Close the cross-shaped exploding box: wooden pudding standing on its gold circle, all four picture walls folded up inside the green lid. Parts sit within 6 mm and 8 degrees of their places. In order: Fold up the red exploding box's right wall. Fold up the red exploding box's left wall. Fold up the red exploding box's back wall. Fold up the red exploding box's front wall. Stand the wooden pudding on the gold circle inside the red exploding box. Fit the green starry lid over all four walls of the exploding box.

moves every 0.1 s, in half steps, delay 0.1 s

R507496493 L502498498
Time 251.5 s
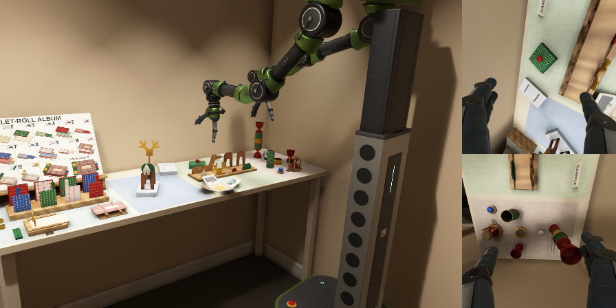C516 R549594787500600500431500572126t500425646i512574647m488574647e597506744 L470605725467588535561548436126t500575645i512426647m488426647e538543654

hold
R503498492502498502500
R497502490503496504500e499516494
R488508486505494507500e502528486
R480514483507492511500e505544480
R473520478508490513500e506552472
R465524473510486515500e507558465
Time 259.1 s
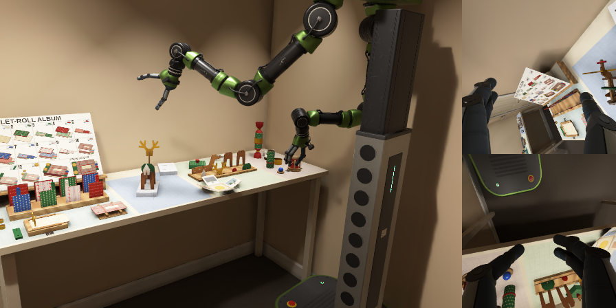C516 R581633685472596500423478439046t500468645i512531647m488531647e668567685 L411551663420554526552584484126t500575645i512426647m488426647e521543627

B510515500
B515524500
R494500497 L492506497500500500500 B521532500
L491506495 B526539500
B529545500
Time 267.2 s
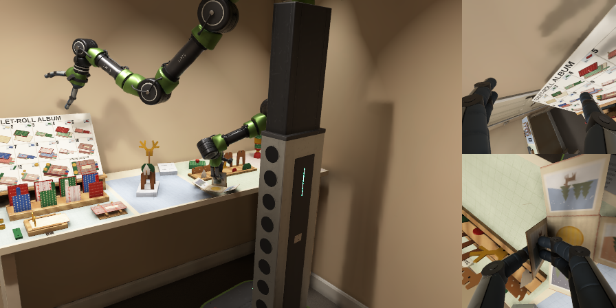C516 R490650674514591539470541414000t500489644i512507645m488507645e550565660 L318551645420554526551584484126t500575645i512426647m488426647e428543610

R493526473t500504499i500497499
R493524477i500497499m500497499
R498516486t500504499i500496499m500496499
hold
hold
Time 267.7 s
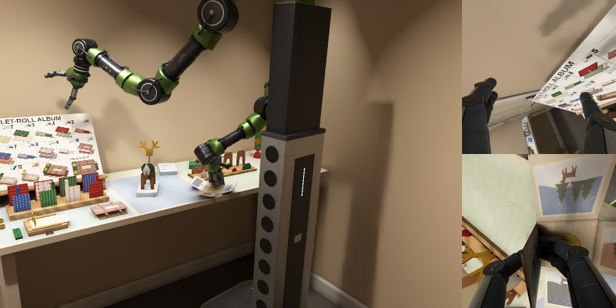C516 R488655668514591539470541414000t500490644i512506645m488506645e543563657 L318551646420554526551584484126t500575645i512426647m488426647e428543610

Rt500505498
Ri500496498m500496498
hold
Rt500504499i500497499m500497499
R501502496t500501500i500499500m500499500
R499504492t500499500i500501500m500501500
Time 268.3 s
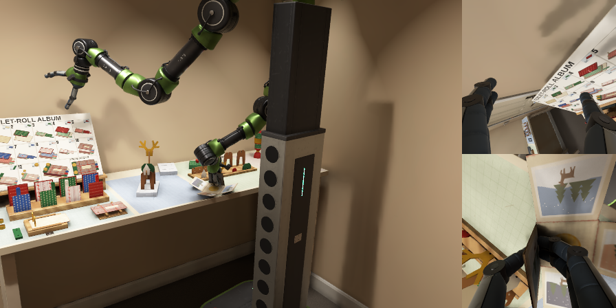C516 R489655668514591539470541414000t500490644i512505646m488505645e543563657 L318551646420554526551584484126t500575645i512426647m488426647e429543610

R499508490498500502500t500498500i500502500m500502500
R499508490494500501500t500497500i500504500m500504500
R501510494490500503500t500496500i500505500m500505500
R501508496487500504500t500494500i500508500m500508500
R502508498483500506500m500507501
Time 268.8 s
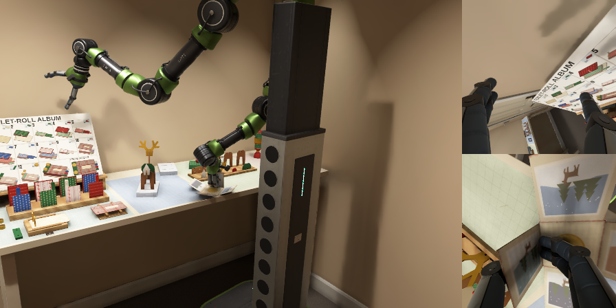C516 R488657666513592536470539413005t500486645i512509646m488509646e542563656 L318551645420554526551584484126t500575645i512426647m488426647e428543610

R502504498483500508500t500496501i500505501
R502502498485500506500t500499501
hold
Rt500504499i500498499m500498499
Rt500507497i500495498m500496498
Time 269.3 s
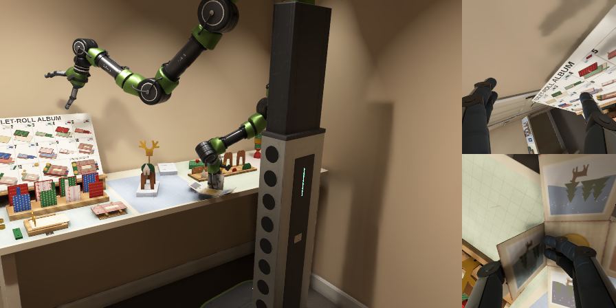C516 R488658666509596527468528410016t500481646i512515646m488515646e546564659 L318551646420554526551584484126t500575645i512426647m488426647e429543610

hold
Rt500503499i500498500m500498500
Rt500500501i500499500m500498500
Rt500499501
Rt500499501m500499501
Rt500499501i500500501m500500501
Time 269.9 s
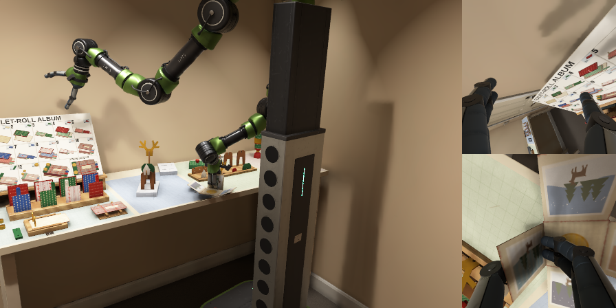C516 R488658666509596526468528409008t500487644i512512645m488511645e547564659 L318551646420554526551584484126t500575645i512426647m488426647e428543610

Rt500498501m500501501
Rt500499500
hold
Rm500499500
hold
hold
Rt500499501m500500501
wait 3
Rm500500499
Rt500501499
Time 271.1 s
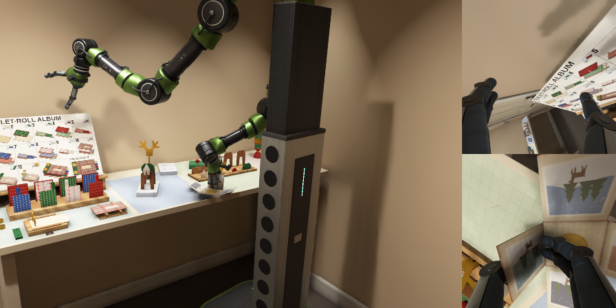C516 R488658666509596526468528409011t500484645i512512646m488511647e547564659 L318551646420554526551584484126t500575645i512426647m488426647e428543610

hold
Rt500501500
hold
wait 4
R502492500496506503500
R502484502489512505500
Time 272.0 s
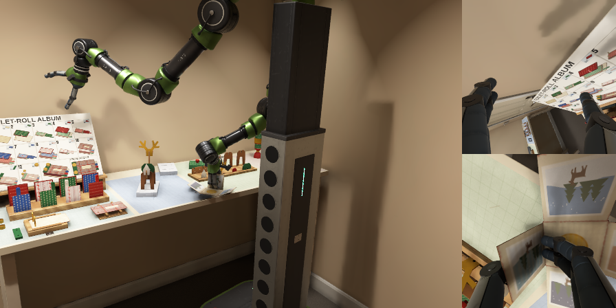C516 R488658666509596526468528409010t500484645i512512646m488512646e547564659 L318551646420554526551584484126t500575645i512426647m488426647e428543610

R505472509483512508500t500499500i500504500m500504500
R508462517479508509500
R515456528474504511500
R519454537474500511500t500499500
R522456545474500511500
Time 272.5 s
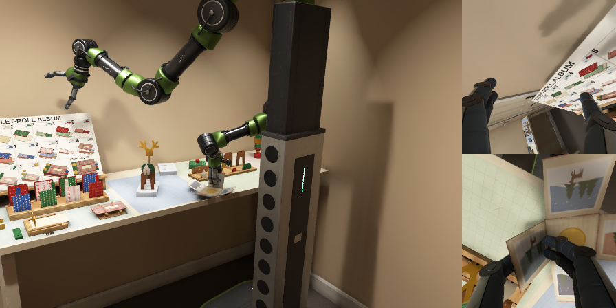C516 R488653667506599515462516409014t500484645i512515646m488515646e555566663 L318551646420554526551584484126t500575645i512426647m488426647e428543610

R522458545476500511500
R517456537
R513452524
R509450511
R505452505
